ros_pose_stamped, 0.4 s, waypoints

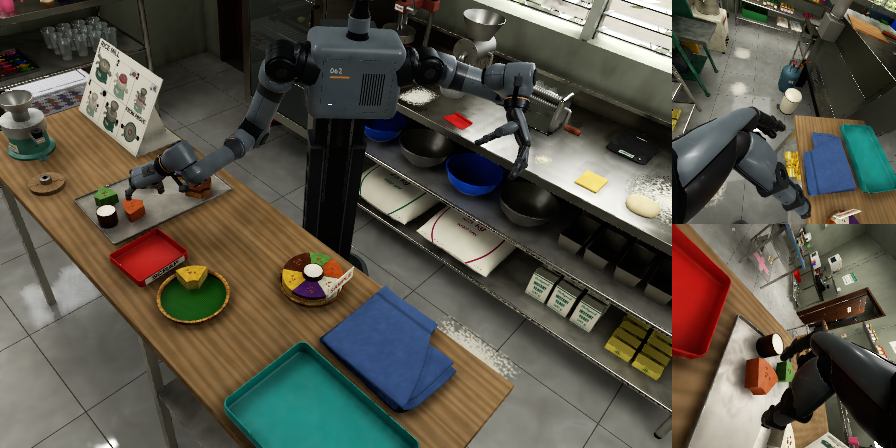R 241 -646 108, -44 -17 -88, 24 -97 7, 53, tips 17 -1 124, 28 93 125, 6 44 75, -13 40 66. L 513 305 431, 32 -70 -64, -61 -67 42, 96, tips 17 13 122, 29 -106 124, 6 -107 125, -18 -107 121. Base. Camera 1587 -309 1188, -73 15 -67, 12 99 9
right_pose: {position: {x: 0.2412, y: -0.6465, z: 0.1076}, orientation: {x: 0.964, y: 0.111, z: -0.233, w: 0.063}}
right_gripper: {position: 0.0526}
right_thumb: {thumb_x: 0.0166, thumb_y: -0.0007, thumb_z: 0.1239}
right_index: {index_x: 0.0278, index_y: 0.0928, index_z: 0.1251}
right_middle: {middle_x: 0.0056, middle_y: 0.0440, middle_z: 0.0746}
right_ring: {ring_x: -0.0131, ring_y: 0.0400, ring_z: 0.0665}
left_pose: {position: {x: 0.5129, y: 0.3055, z: 0.4306}, orientation: {x: 0.869, y: -0.250, z: 0.278, w: 0.323}}
left_gripper: {position: 0.0960}
left_thumb: {thumb_x: 0.0168, thumb_y: 0.0126, thumb_z: 0.1220}
left_index: {index_x: 0.0291, index_y: -0.1059, index_z: 0.1235}
left_middle: {middle_x: 0.0056, middle_y: -0.1069, middle_z: 0.1246}
left_ring: {ring_x: -0.0180, ring_y: -0.1070, ring_z: 0.1210}
base: {forward: 0.0000, left: 0.0000, turn_left: 0.000}

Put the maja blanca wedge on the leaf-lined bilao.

right_pose: {position: {x: 0.1165, y: -0.6647, z: 0.0973}, orientation: {x: 0.965, y: -0.130, z: -0.226, w: 0.005}}
right_thumb: {thumb_x: 0.0170, thumb_y: -0.0006, thumb_z: 0.1239}
right_index: {index_x: 0.0281, index_y: 0.0929, index_z: 0.1250}
right_middle: {middle_x: 0.0056, middle_y: 0.0436, middle_z: 0.0739}
right_ring: {ring_x: -0.0133, ring_y: 0.0400, ring_z: 0.0658}
left_pose: {position: {x: 0.5131, y: 0.3058, z: 0.4302}, orientation: {x: 0.869, y: -0.250, z: 0.278, w: 0.323}}
